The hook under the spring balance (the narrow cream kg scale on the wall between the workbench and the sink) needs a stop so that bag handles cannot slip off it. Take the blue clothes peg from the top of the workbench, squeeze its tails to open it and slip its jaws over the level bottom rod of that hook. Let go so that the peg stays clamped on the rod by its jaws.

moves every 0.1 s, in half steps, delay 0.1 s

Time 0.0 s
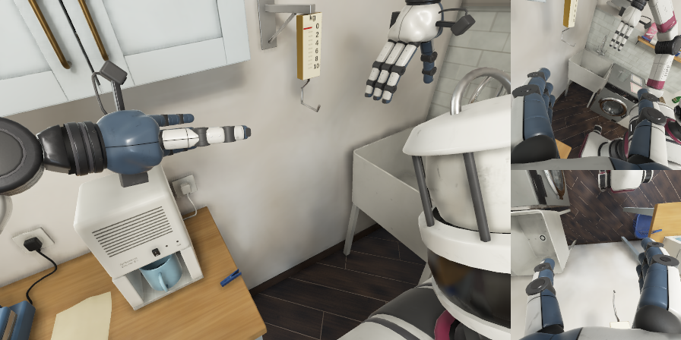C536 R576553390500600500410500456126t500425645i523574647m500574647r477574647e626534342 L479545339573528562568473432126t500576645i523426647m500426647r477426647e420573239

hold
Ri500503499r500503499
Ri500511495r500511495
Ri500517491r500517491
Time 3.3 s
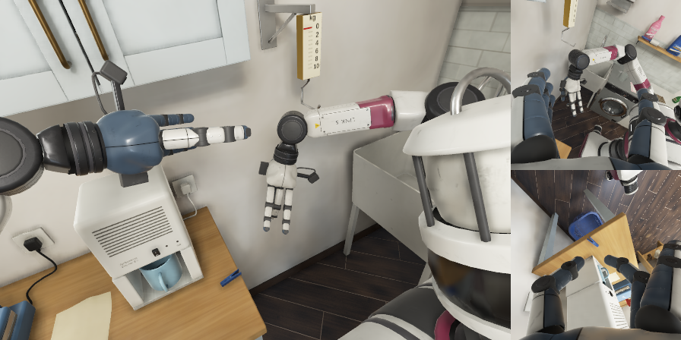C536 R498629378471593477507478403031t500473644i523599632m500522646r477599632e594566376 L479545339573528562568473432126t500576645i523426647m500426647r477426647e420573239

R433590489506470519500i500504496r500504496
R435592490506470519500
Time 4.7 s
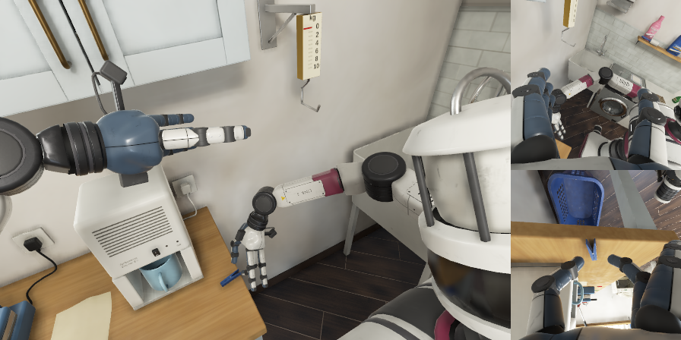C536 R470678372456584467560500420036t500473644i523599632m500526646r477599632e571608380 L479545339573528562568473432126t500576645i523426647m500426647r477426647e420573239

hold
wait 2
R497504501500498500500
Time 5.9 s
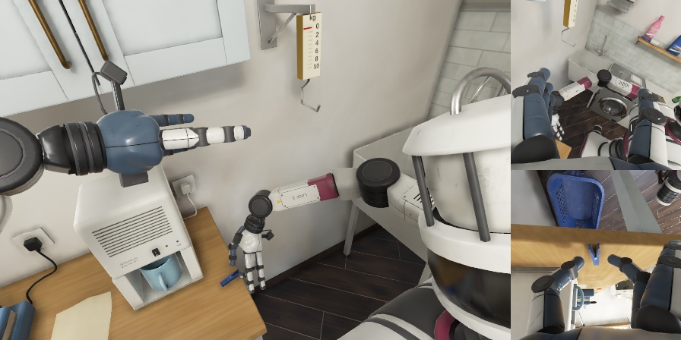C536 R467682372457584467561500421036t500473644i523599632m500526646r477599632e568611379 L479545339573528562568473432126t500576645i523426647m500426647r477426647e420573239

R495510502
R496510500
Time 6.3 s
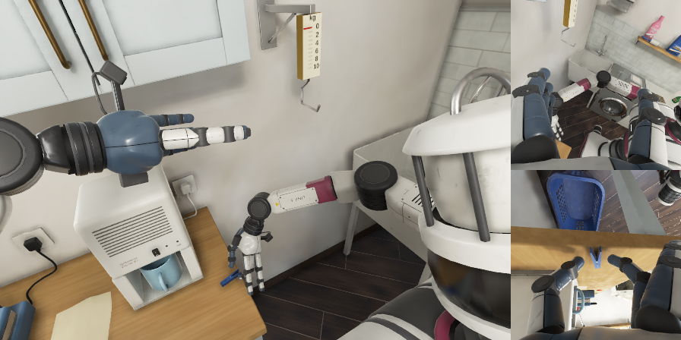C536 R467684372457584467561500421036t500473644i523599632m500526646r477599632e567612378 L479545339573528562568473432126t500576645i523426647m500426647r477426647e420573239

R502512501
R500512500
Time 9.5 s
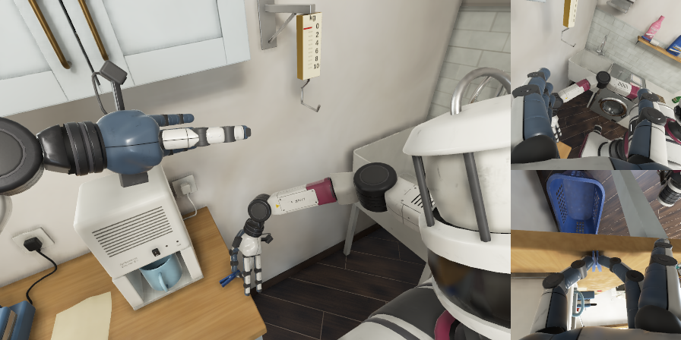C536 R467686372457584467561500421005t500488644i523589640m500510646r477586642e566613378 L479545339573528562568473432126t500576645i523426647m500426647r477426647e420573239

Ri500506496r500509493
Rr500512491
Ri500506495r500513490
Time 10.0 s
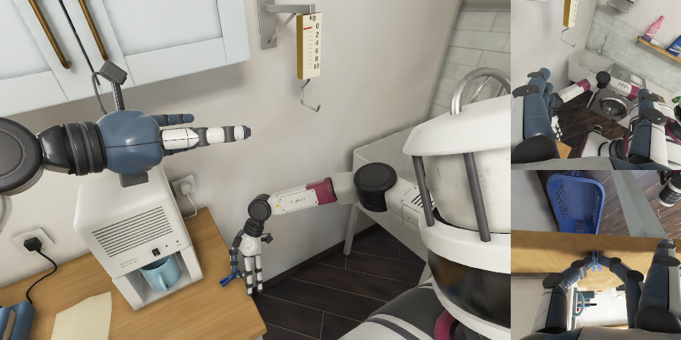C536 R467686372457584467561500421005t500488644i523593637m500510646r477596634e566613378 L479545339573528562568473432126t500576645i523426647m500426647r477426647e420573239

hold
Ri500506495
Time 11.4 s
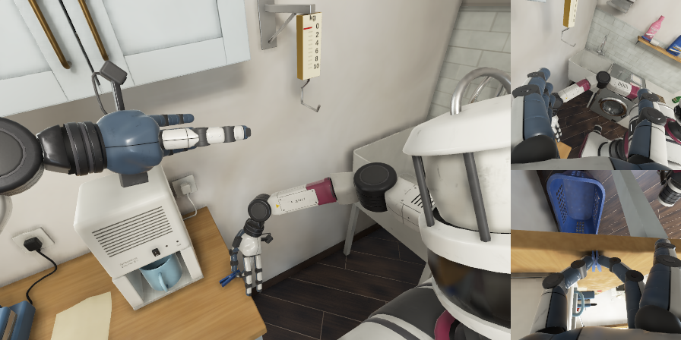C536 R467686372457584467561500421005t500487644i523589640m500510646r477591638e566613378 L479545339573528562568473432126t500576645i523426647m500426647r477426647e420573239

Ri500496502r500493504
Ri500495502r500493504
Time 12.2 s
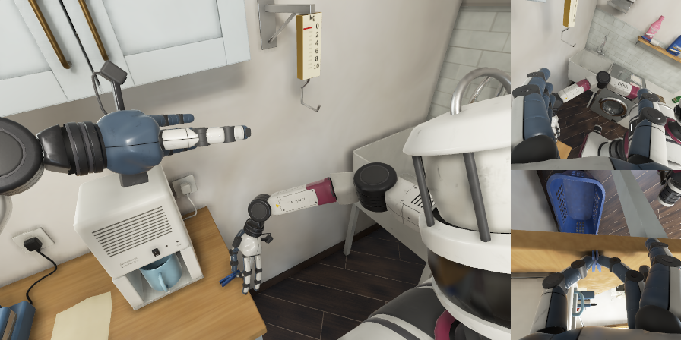C536 R467686372457584467561500421005t500487644i523578645m500510646r477578645e566613378 L479545339573528562568473432126t500576645i523426647m500426647r477426647e420573239

Rt500499500m500501500r500501500
Rt500498500m500500499
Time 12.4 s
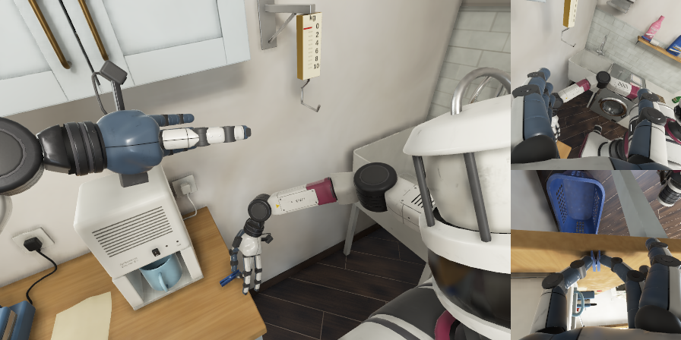C536 R467685372457584467561500421011t500485645i523579644m500514647r477578645e566613378 L480545339573528562568473432126t500576645i523426647m500426647r477426647e420573239

Rt500498499m500500498
Rt500494500i500505497m500505499r500505497
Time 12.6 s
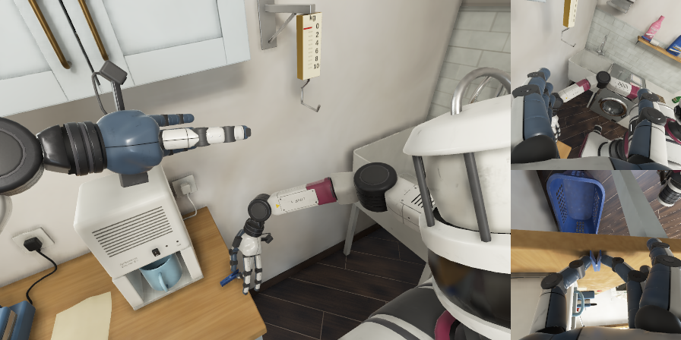C536 R467685372457584467561500421013t500484645i523580644m500515647r477579644e567613378 L479545339573528562568473432126t500576645i523426647m500426647r477426647e420573239

Rt500486499i500513493m500512499r500513493
Rt500484500i500516490m500513500r500517490
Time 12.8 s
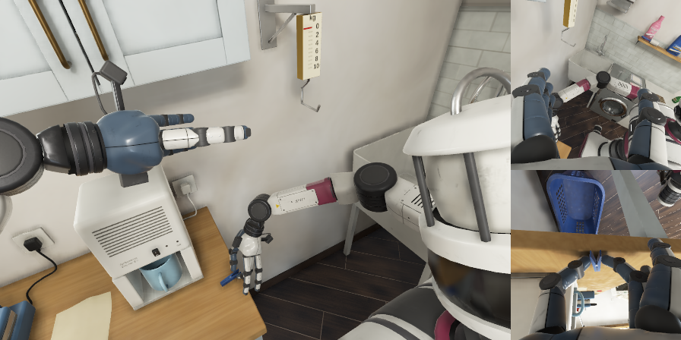C536 R467686372457584467561500421017t500482645i523583643m500517646r477581643e566613378 L479545339573528562568473432126t500576645i523426647m500426647r477426647e420573239

Rt500485499i500515490m500508500r500514491
Rt500489500i500510492m500502501r500511492
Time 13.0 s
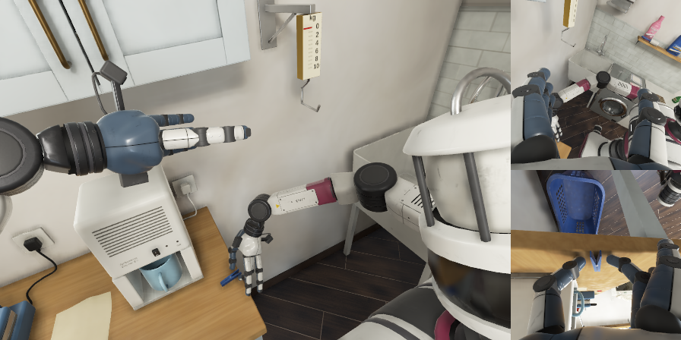C536 R467686372457584467561500421035t500473644i523593637m500526646r477592637e566613378 L479545339573528562568473432126t500576645i523426647m500426647r477426647e420573239

Rt500493500i500506495r500508494
Rt500501501m500499500
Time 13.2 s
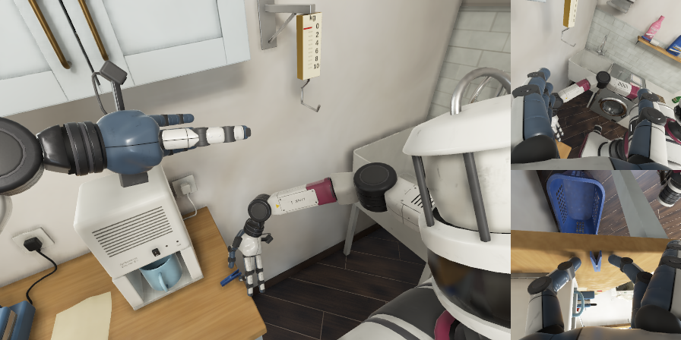C536 R467686372457584467561500421042t500467644i523600632m500527647r477598633e566613378 L479545339573528562568473432126t500576645i523426647m500426647r477426647e420573239

Ri500503497r500503497
Rt500504501r500501499
Rt500505500
Rt500503499m500496499
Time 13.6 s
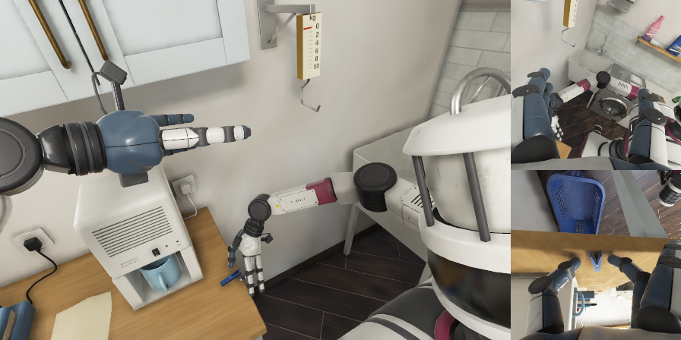C536 R467686372457584467561500421041t500468645i523599632m500526646r477602630e566613378 L479545339573528562568473432126t500576645i523426647m500426647r477426647e420573239

Rt500512497i500501499m500482495r500496504
R504500502t500518494i500498502m500472489r500494505
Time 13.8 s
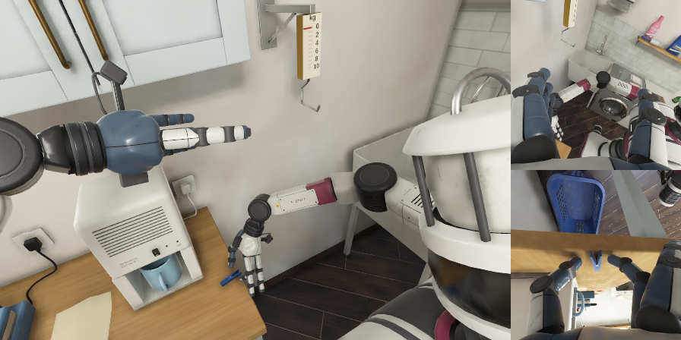C536 R467686372457584467561500421038t500470645i523599632m500525646r477603629e566613378 L479545339573528562568473432126t500576645i523426647m500426647r477426647e420573239

R505500503t500501501i500504496m500505502r500500499
R506500506i500504496m500515504
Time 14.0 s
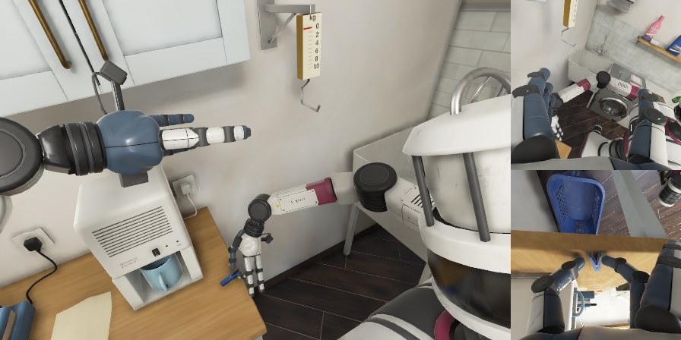C536 R467686372457584467561500421016t500477643i523598634m500511642r477600632e567613378 L479545339573528562568473432126t500576645i523426647m500426647r477426647e420573239

Rt500492503i500505495m500521506r500504496
Rm500509501r500502499
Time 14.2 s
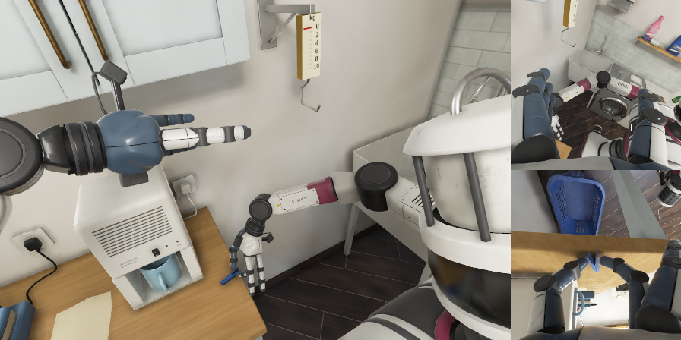C536 R468686373457584467561500421024t500476644i523600632m500518645r477600631e567613378 L479545339573528562568473432126t500576645i523426647m500426647r477426647e420573239

Ri500502499
Rm500499500r500500501
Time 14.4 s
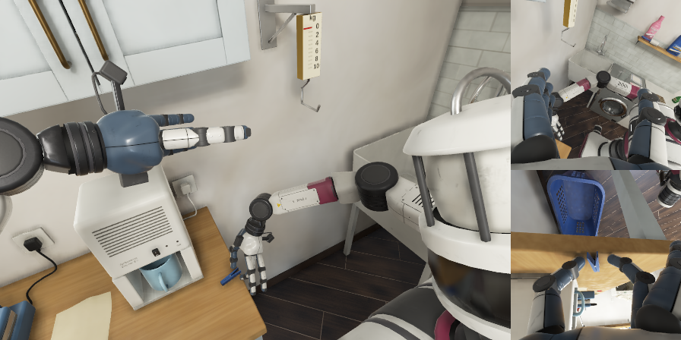C536 R468686373457584467561500421036t500474645i523602629m500527647r477602629e567613378 L479545339573528562568473432126t500576645i523426647m500426647r477426647e420573239

hold
Rt500502500m500497500
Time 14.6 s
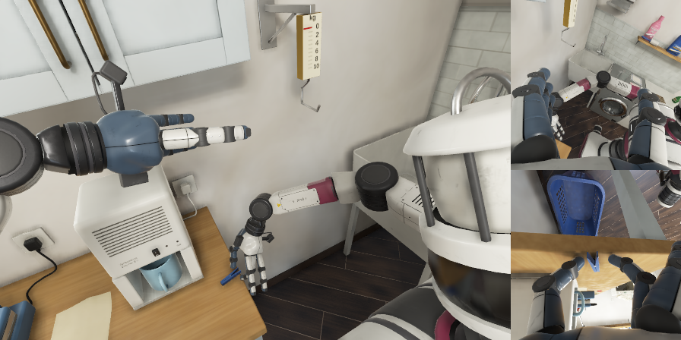C536 R468686373457584467561500421036t500473645i523603628m500527646r477603629e567613378 L479545339573528562568473432126t500576645i523426647m500426647r477426647e420573239

R501500503t500505500m500495500r500501499
R499500506m500495500
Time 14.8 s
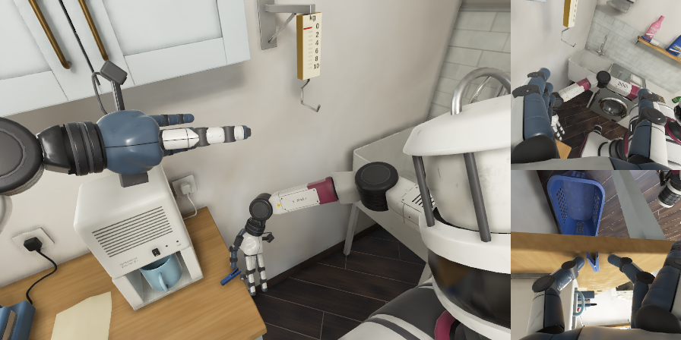C536 R468686373457584467561500421035t500473645i523603629m500526647r477601631e567613378 L479545339573528562568473432126t500576645i523426647m500426647r477426647e420573239

Rt500505500m500495500
R499502502t500505500m500495500
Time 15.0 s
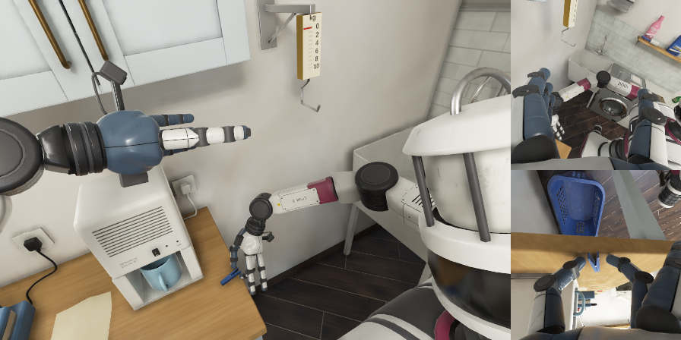C536 R468685374457584467561500421029t500476645i523603629m500523647r477601631e567613378 L479545339573528562568473432126t500576645i523426647m500426647r477426647e420573239

Rt500505500m500495500
Rt500505500m500495500
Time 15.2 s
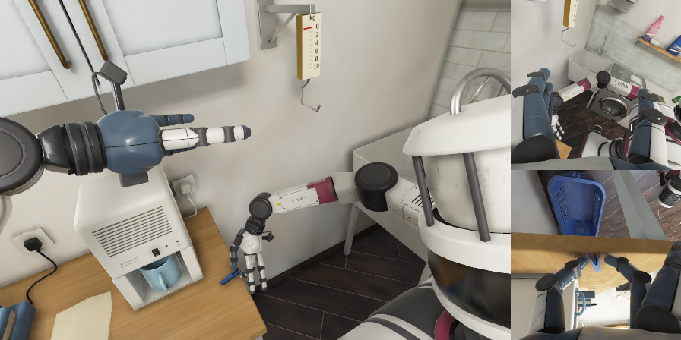C536 R468685374457584467561500421024t500478645i523603629m500520647r477601631e567614378 L479545339573528562568473432126t500576645i523426647m500426647r477426647e420573239

Rt500505500m500495500
Rt500505500m500495500
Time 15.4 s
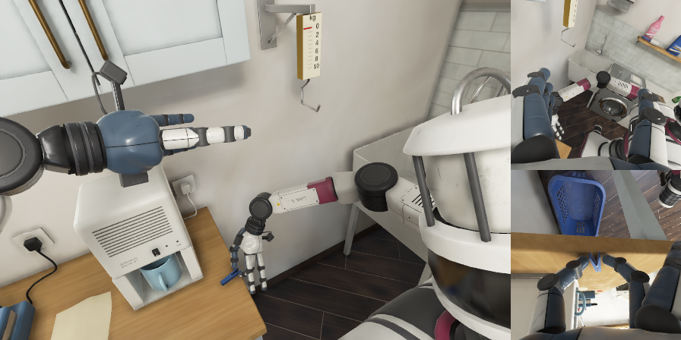C536 R468685374457584467561500421019t500480645i523603629m500517647r477601631e567614378 L479545339573528562568473432126t500576645i523426647m500426647r477426647e420573239

Rt500505500m500495500
Rt500501500m500499500
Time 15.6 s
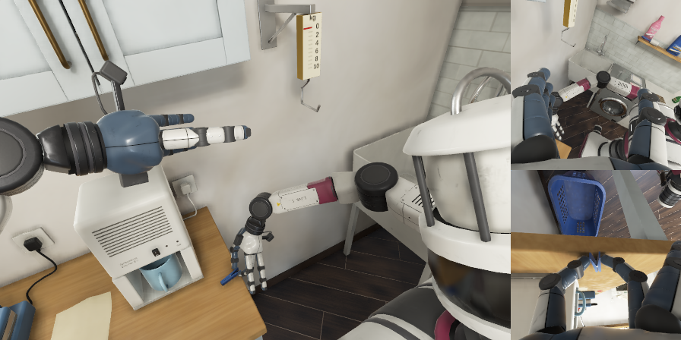C536 R468685374457584467561500421015t500482645i523603629m500515647r477601631e567614378 L479545339573528562568473432126t500576645i523426647m500426647r477426647e420573239

Rt500510496i500498502m500485493r500500499
Rt500520490i500495504m500470483r500497502
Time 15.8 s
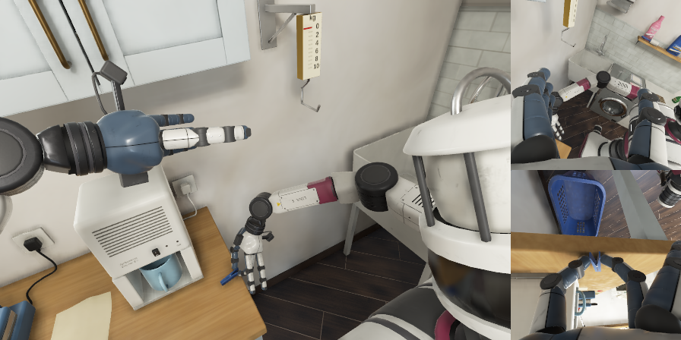C536 R468685374457584467561500421014t500483646i523603629m500514647r477601631e567613378 L479545339573528562568473432126t500576645i523426647m500426647r477426647e420573239

Rt500528484i500494505m500460473r500494505
Rt500525486i500494505m500467479r500494505
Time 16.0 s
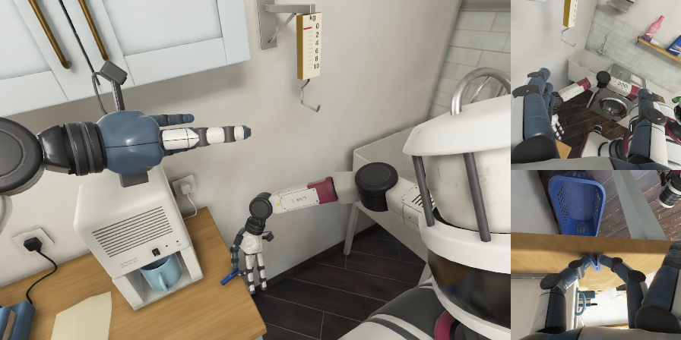C536 R468686374457584467561500421007t500485644i523601631m500510645r477598633e567614378 L479545339573528562568473432126t500576645i523426647m500426647r477426647e420573239

Rt500518491i500494505m500477488r500495504
Rt500512495i500494505m500485493r500494504
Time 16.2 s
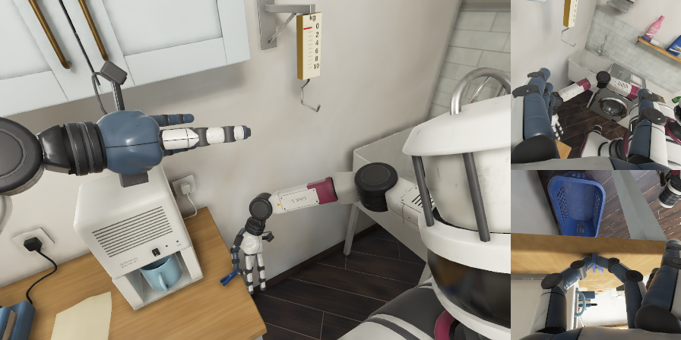C536 R468686374457584467561500421001t500488643i523597634m500506643r477594637e567614378 L479545339573528562568473432126t500576645i523426647m500426647r477426647e420573239

Rt500510496i500493505m500488495r500496503
Ri500494504
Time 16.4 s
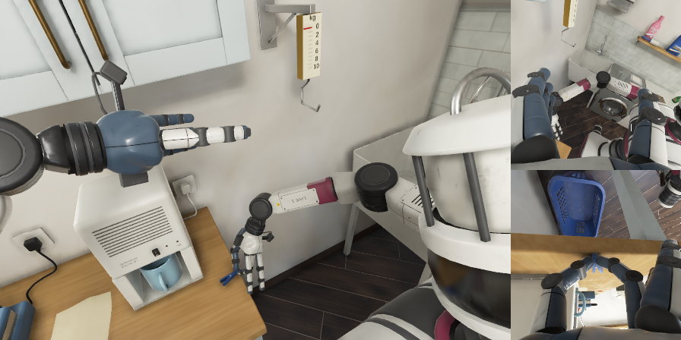C536 R468686374457584467561500421002t500488643i523594636m500507644r477591639e567614378 L479545339573528562568473432126t500576645i523426647m500426647r477426647e420573239

Rt500510496i500507495r500507495
hold
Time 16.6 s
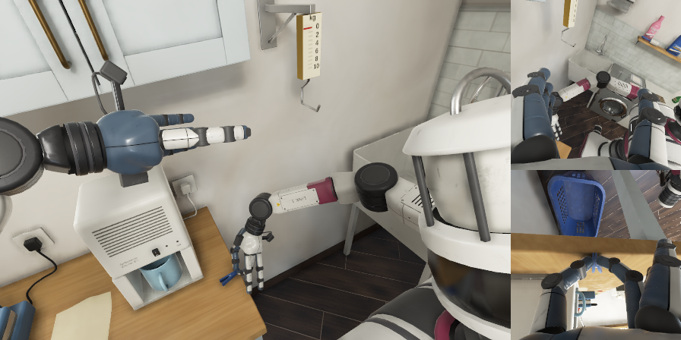C536 R468686374457584467561500421003t500487643i523590640m500508645r477589640e567614378 L479545339573528562568473432126t500576645i523426647m500426647r477426647e420573239

Rm500486493
Ri500506495r500506495
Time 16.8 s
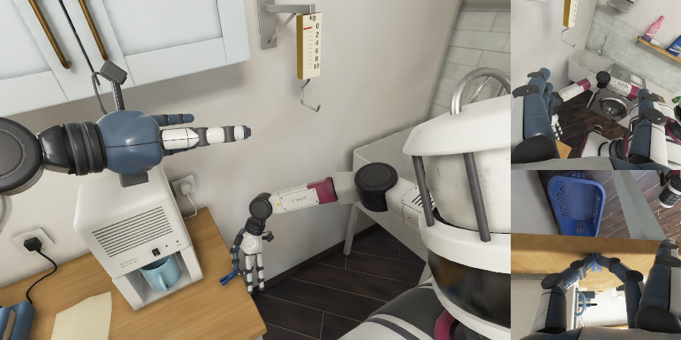C536 R468686374457584467561500421004t500487643i523595635m500508645r477593637e567614378 L479545339573528562568473432126t500576645i523426647m500426647r477426647e420573239

Ri500506495r500506495
Ri500506495r500506495
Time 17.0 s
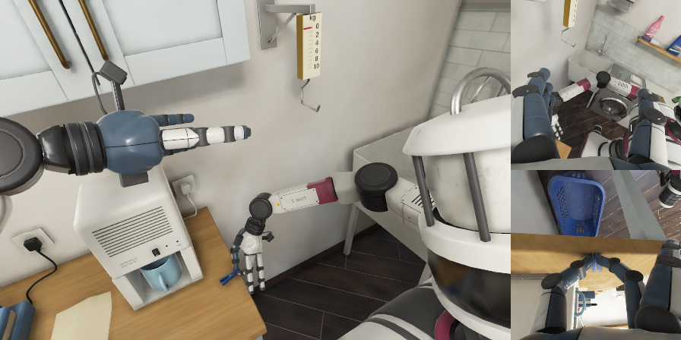C536 R468686374457584467561500421004t500487643i523597634m500508645r477596635e567614378 L479545339573528562568473432126t500576645i523426647m500426647r477426647e420573239

Ri500505496r500506495
hold
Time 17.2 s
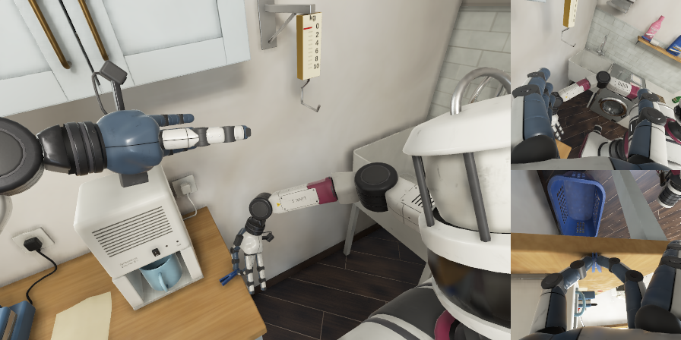C536 R468686374457584467561500421004t500487644i523601631m500508645r477599633e567614378 L479545339573528562568473432126t500576645i523426647m500426647r477426647e420573239

hold
hold
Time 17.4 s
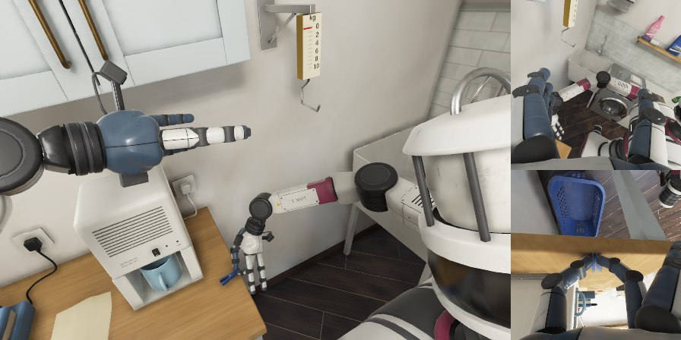C536 R468686374457584467561500421004t500487644i523603629m500508645r477602630e567614378 L479545339573528562568473432126t500576645i523426647m500426647r477426647e420573239

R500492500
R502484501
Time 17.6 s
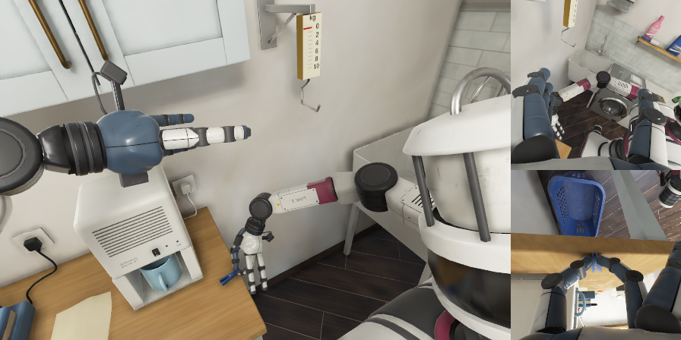C536 R468686374457584467561500421004t500487644i523604628m500508645r477602629e567614378 L479545339573528562568473432126t500576645i523426647m500426647r477426647e420573239

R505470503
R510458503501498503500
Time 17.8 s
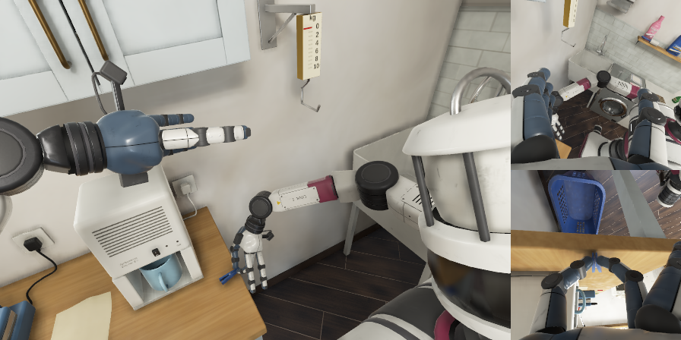C536 R468684374457584467561500421000t500489643i523604628m500505643r477602629e568613378 L479545339573528562568473432126t500576645i523426647m500426647r477426647e420573239

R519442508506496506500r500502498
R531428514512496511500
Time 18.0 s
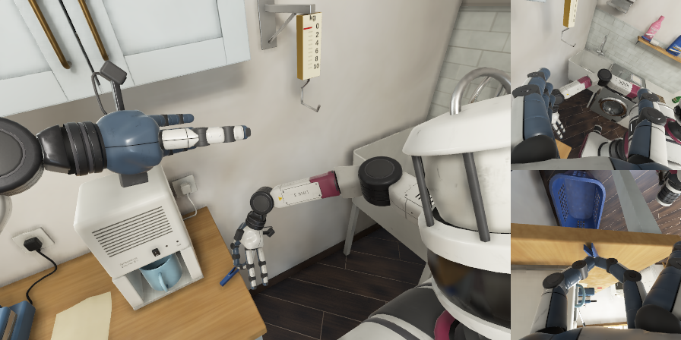C536 R469679374456584467561501421000t500491642i523604628m500504643r477602629e569610379 L479545339573528562568473432126t500576645i523426647m500426647r477426647e420573239

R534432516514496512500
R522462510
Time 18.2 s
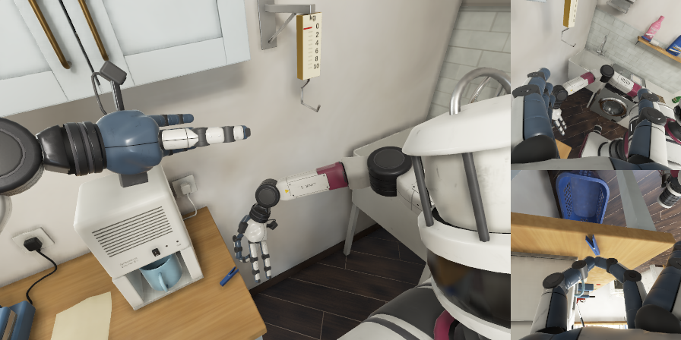C536 R472671376453584471562508422000t500491642i523604628m500504643r477603629e574605382 L479545339573528562568473432126t500576645i523426647m500426647r477426647e420573239

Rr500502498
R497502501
